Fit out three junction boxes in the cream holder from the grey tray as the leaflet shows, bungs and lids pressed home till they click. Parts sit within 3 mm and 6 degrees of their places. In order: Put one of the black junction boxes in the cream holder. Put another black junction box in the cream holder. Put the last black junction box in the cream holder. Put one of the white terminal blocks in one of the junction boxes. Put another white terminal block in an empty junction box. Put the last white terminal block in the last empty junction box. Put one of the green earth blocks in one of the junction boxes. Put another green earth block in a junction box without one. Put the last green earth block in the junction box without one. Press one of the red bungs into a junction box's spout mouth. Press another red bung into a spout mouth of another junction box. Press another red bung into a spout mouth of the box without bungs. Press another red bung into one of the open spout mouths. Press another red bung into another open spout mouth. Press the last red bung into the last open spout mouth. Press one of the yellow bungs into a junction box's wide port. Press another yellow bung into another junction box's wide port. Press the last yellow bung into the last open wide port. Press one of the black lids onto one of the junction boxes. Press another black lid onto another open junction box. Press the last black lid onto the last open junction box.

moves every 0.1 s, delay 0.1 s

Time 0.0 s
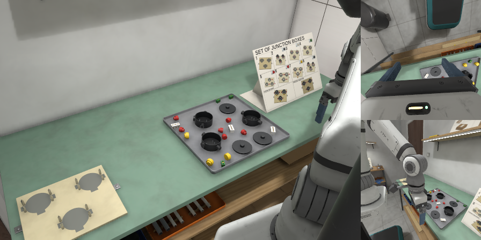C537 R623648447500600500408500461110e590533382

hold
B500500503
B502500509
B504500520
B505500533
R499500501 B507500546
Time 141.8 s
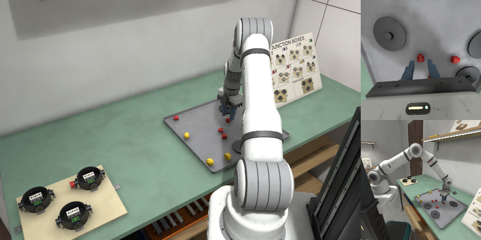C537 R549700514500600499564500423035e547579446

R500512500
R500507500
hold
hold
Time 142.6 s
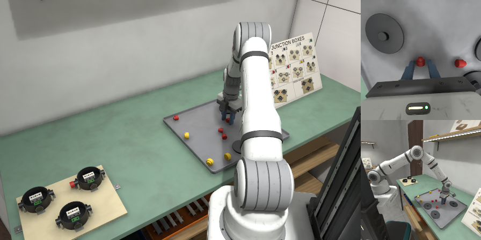C537 R549704514500600500564501423035e547580447

hold
hold
hold
hold
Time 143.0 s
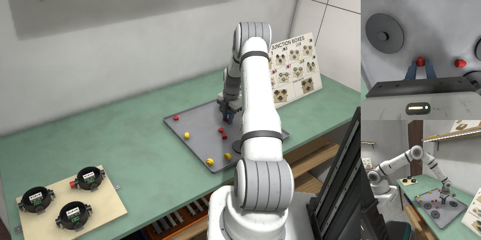C537 R549704514500600500564500423020e547580447

hold
hold
R500489500
R499477500
R495464497
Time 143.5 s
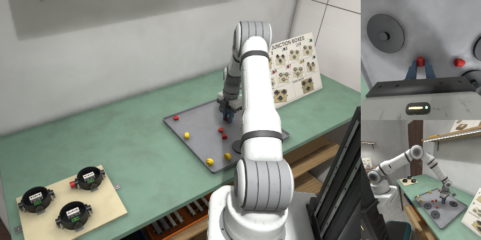C537 R549700514500600500564501423020e547578446

R488461492
R475465484
R462475475499501500500
R453487470
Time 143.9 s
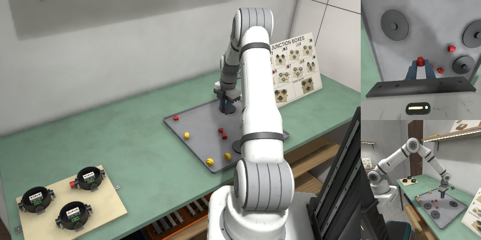C537 R540687508500600500563500423020e542566438

R451495469
R451499469500501500500
R451499469
R450499468
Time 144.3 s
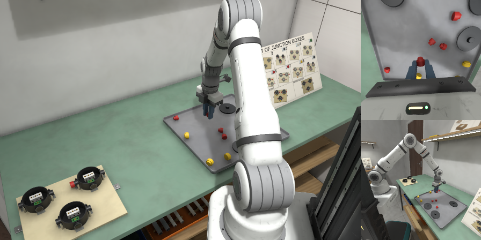C537 R520685495500600501562500422020e531559432

R450500468499501501500
R450500468
R451500468
R451500468500501500500
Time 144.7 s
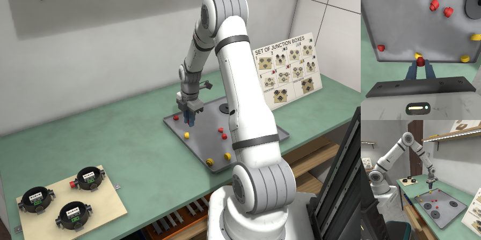C537 R500685482500600500561500421020e520555425

R451500469
R451500468
R451500468499501501500
R450500468
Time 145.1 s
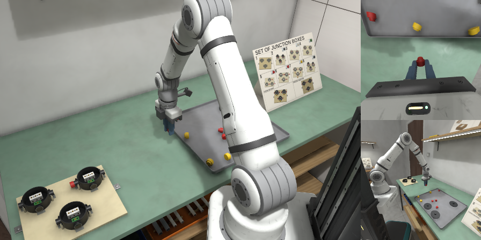C537 R481685468500600500560500420020e510554418

R450499469500501501500
R450499469
R451499468
R451500468500501500500
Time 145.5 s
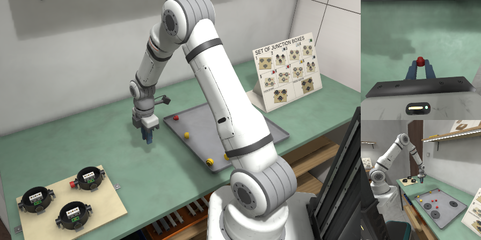C537 R461685455500600500560500420020e499554411

R451500468
R451500468499501501500
R451500468499501501500
R451500469
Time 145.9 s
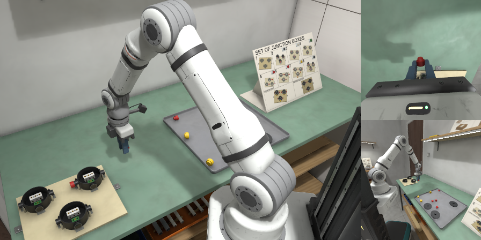C537 R441685442500600500558500419020e488556404

R451500468500501500500
R451500468
R451500468500501501500
R451500469
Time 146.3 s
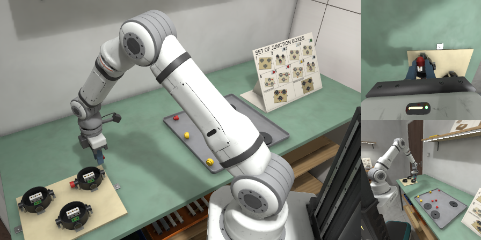C537 R421685429500600500557500418020e478561397

R451500468
R451500468500501500500
R451499468
R451500468
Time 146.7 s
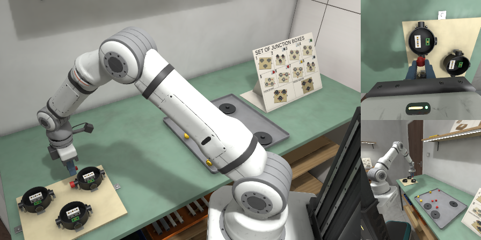C537 R401685416500600500556500417020e468568389

R451500468499501501500
R451500468
R452500469500501501500
R452501469
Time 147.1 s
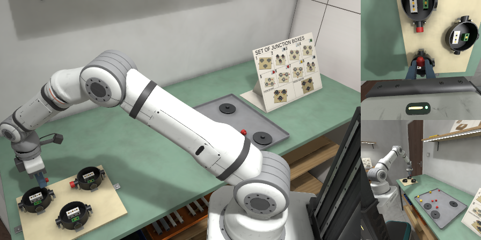C537 R382685403500600500555500417020e458579382

R454503470500501501500
R458510473
R466518477500501500500
R479525486
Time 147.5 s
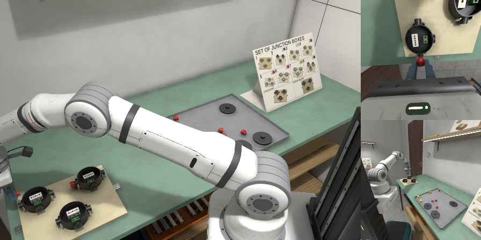C537 R365689392500600500554500416020e449596377

R492527495
R499525501
R501522501
R500514500
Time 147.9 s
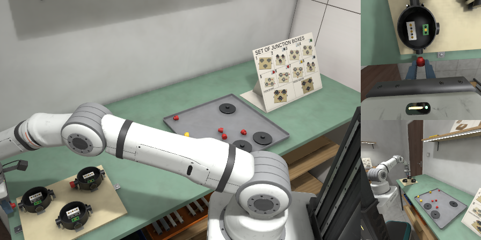C537 R362699391500600500554500416020e447604376

hold
hold
hold
hold
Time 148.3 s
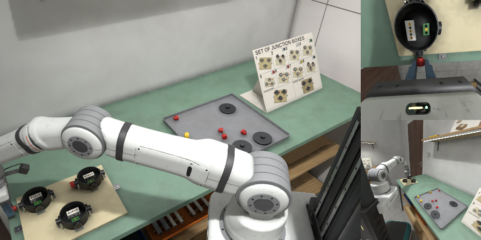C537 R362701391500600500554500416020e447605376

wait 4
R502499502500501500500
R503499503
R504499504
R504500503
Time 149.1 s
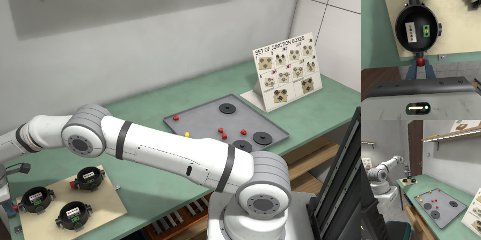C537 R363700392500600500553500415020e447604377

R504500503
R505500503
R506499503
R507500504
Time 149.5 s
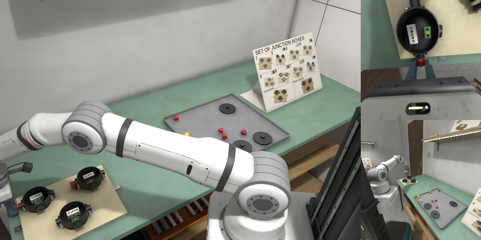C537 R364700392499600500554500416020e448602377

R509500506500501499500
R510501506
R509501505
R507501504
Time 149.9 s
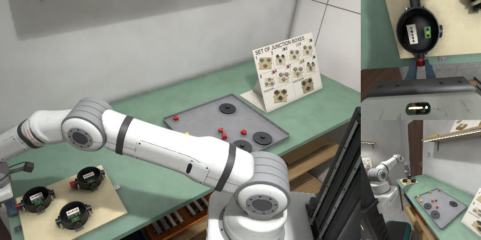C537 R364700392497600499554501416020e448600378

hold
hold
R503501502
R500501499
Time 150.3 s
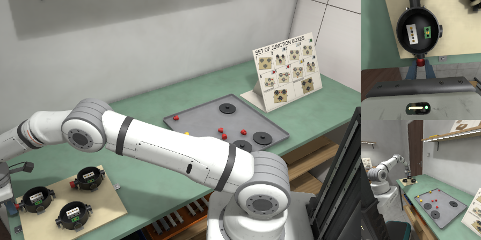C537 R364700392498600499553500415020e448601377

R496501497
R493500495
hold
R498500498
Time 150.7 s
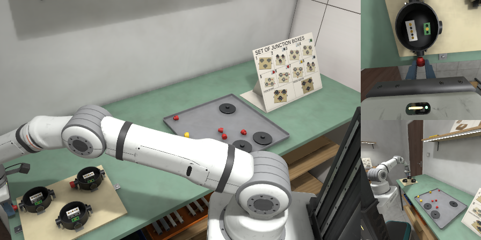C537 R362701391500600500553500415020e447606376

hold
R500499500
hold
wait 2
R501500500
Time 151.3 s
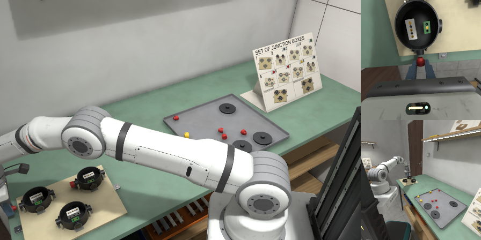C537 R362700391500600500553500415020e447606376

R503501501500499500500
R504501501
R505500502
R505500503
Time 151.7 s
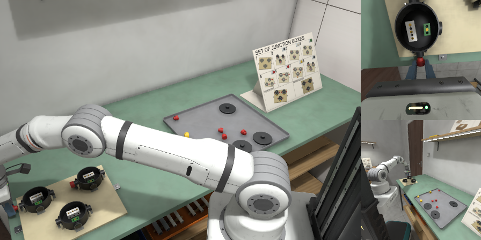C537 R363701391500600500554500416020e447604377

R505500503
R505500503
R505499503
R506501504
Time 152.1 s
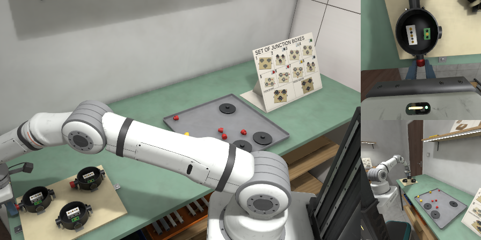C537 R365701392499600500554500416020e448602377

R507501505
R508501505
R509501506
R506501504
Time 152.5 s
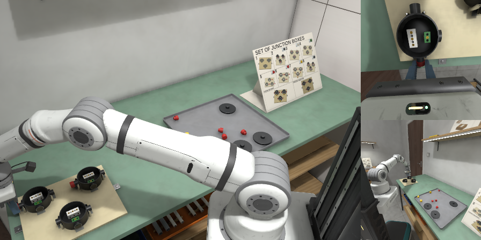C537 R366701393498600500554500416020e448600378

R504501503
R503501502
hold
R503501502
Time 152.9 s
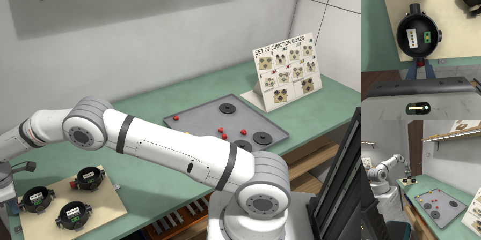C537 R366701393499600500554500416020e448600378

hold
hold
R501499500500500500500
hold
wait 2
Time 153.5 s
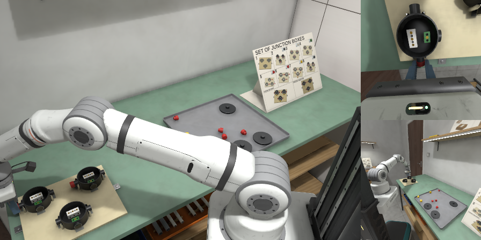C537 R366700393499600500554500416020e448600378

R500500501500500500510
R500500501500500500508
hold
hold
hold
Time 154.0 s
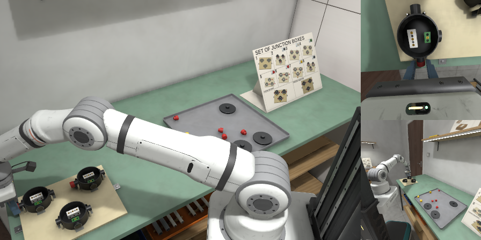C537 R366701393499600500554500416028e448600378

hold
R502489500500500499500
R504477502500501499500
R510467506500504500500
R519466510500508500507
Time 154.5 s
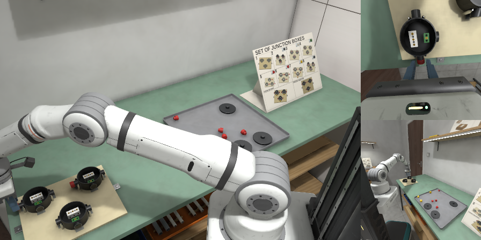C537 R368693394500600500552500415028e450594378

R533473517500513500500
R545483522500515500500
R552492526500516500500
R553496527500516499500
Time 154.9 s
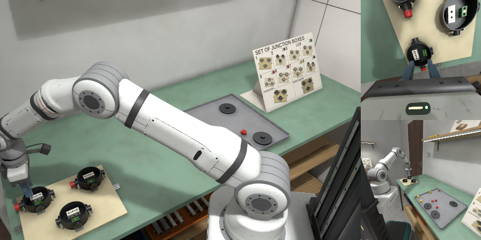C537 R384685402499600500534500406035e460576382

R553499527500517499500
R553500527500517499500
R553500526500517500500
R553500526500516500500
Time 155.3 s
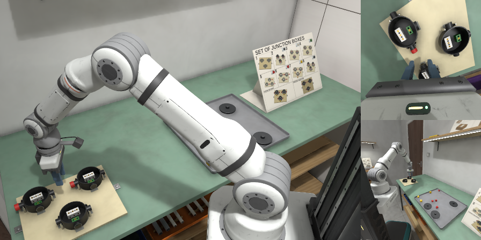C537 R405685413499600500511500401035e470565388

R553499526500516499500
R553499527500516499500
R553500527500516500500
R553500527500516500500
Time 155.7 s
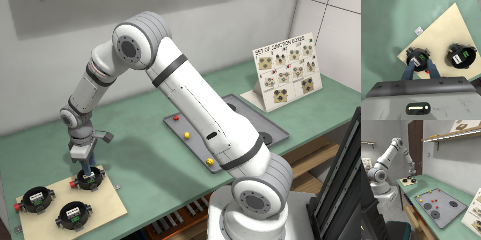C537 R427685424499600500488500401035e481557394

R553500527500517499500
R553499527500517499500
R553500526500516499500
R553500526500516500500
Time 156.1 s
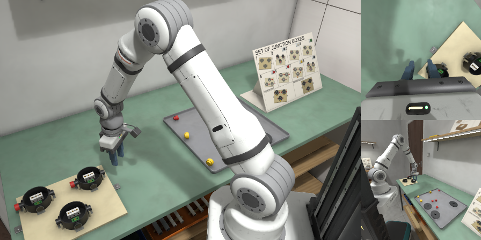C537 R448685435499600500465500406035e492552401

R553500527500516500500
R553500527500517499500
R553500527501517499500
R553500527501516499500
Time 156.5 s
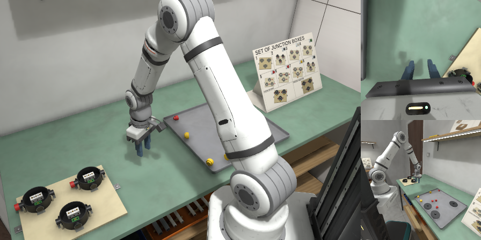C537 R469685446499600500444500417035e503549407

R553499527500516500500
R553500526500516500500
R553500526500517499500
R553500527500517499500
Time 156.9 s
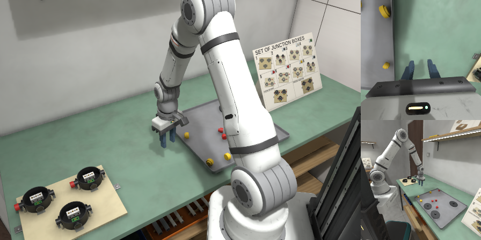C537 R491685457499600500427499432035e515548413

R553500527500516499500
R553500527500516499500
R553499527501516499500
R553500527501517500500
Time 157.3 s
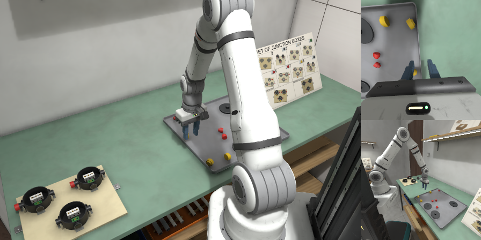C537 R512685468500600500413500450035e526549419

R553501526500517500500
R552502526500516499500
R550506525500515499500
R546512523500515499500
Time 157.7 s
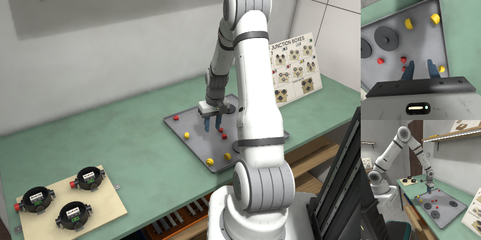C537 R533686479500600500404500471035e538552425

R534520517500513500500
R520525510500511500500
R508519504501506499500
hold
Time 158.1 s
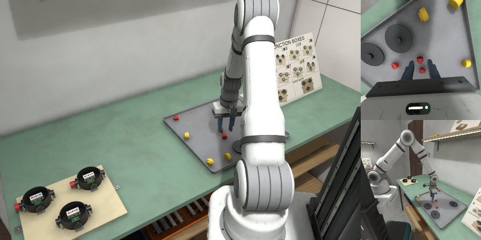C537 R543695484500600500401500486035e543559432

hold
R500499500500500500500
hold
hold
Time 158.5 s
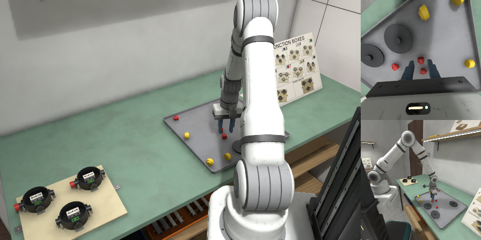C537 R543695484500600500401500487035e543559432

hold
R500507500
R500514500
R500518500
R500517501
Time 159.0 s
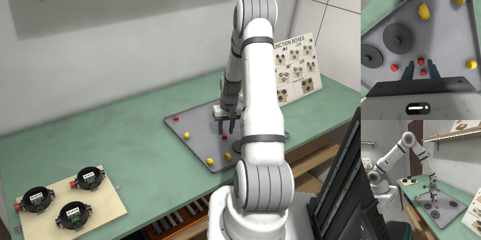C537 R543698484500600500401500486035e543562435

R500515500
R500512500
R500506500
R500502500
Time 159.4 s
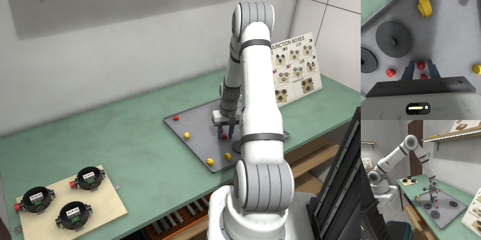C537 R543704484500600500401500486035e543565437

hold
R500500500500500500465
hold
hold
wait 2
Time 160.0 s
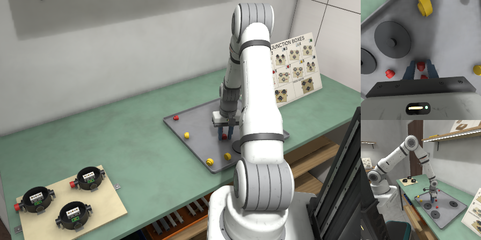C537 R543704484500600500401500486021e543565438

hold
hold
hold
R500488500
R499476499500501500500
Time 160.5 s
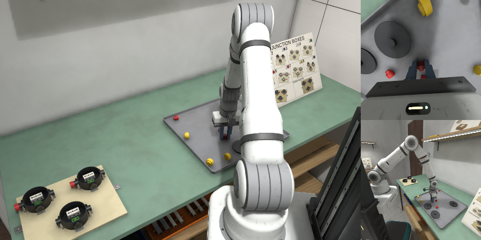C537 R543704484500600500401500486020e543564437

R494464495500503500500
R487461490500505500500
R474466481500508500500
R462476473500509500500
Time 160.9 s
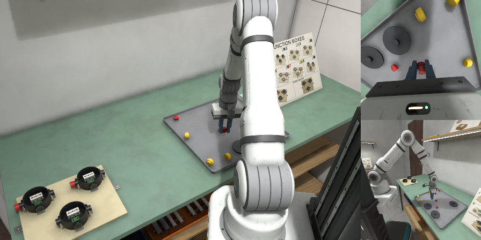C537 R539690482500600501400500492020e540554427

R454488467499510500500
R451495465499510501500
R451499465500510501500
R451500465500510501500
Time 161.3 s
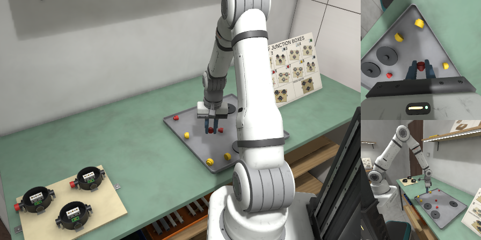C537 R521685468500600500400500506020e530548418

R451500465500510500500
R451500464499510501500
R451500464500510501500
R451500465500510501500
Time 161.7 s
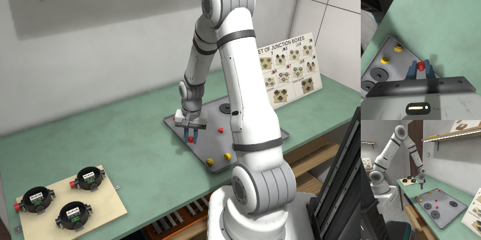C537 R502685454501600500402500520020e519545411

R451500465499510501500
R451500465499511501500
R451500464500511501500
R451500464500510500500
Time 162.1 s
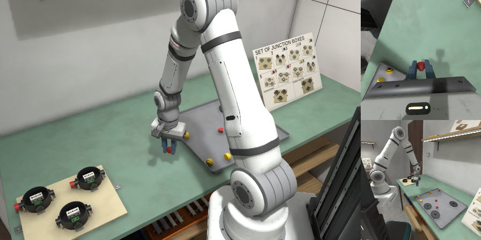C537 R483685439501600500406500534020e508544403

R451500465499510501500
R451501465499510501500
R451501465500510501500
R451500464500510500500
